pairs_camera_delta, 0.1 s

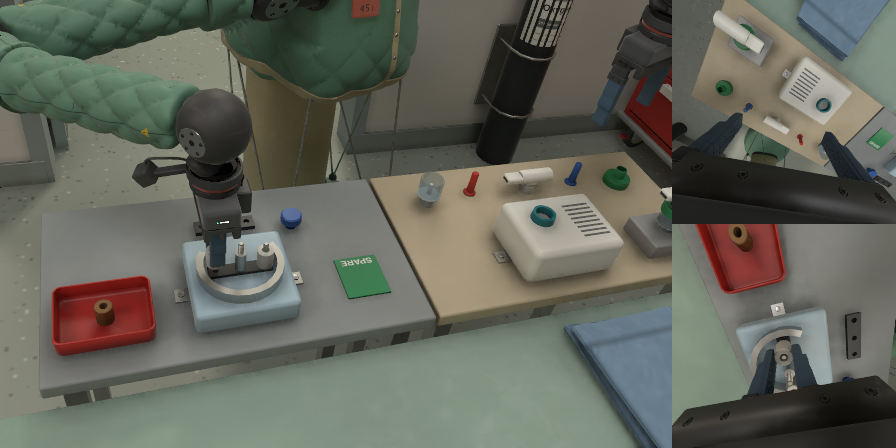R -167 36 901, -12 72 68, -30 -68 67, 23. L 445 -182 1002, -12 72 69, -79 34 -50, 110. Camera 752, 12 -72 -68

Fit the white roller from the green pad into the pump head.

R: position x=-2 y=+10 z=+9 grip=-22 | L: position x=+0 y=+0 z=+0 rotation rx=-0.1 ry=+0.0 rz=+0.0
